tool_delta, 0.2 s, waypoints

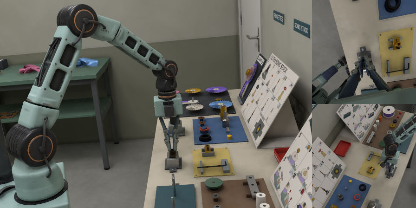R -1 585 1289, 0 100 0, 100 0 3, 7. Base. Camera 646, -3 31 95, 100 10 0

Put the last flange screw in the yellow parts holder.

R500502485500500497493
